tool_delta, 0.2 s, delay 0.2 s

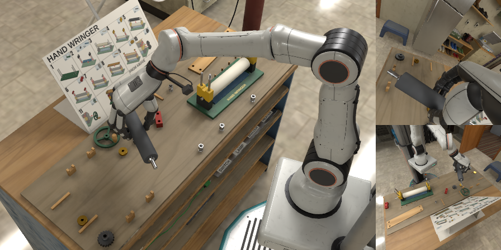R -143 998 787, -2 100 -1, -91 -2 -42, 37, tips 22 38 176, 34 96 178, 10 96 178, -15 61 79, -31 60 72. Camera 1172, 1 78 63, 100 -1 0

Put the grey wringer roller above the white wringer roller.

R464414462501500528485t503534489i498483495m498484493r500501500l501500500
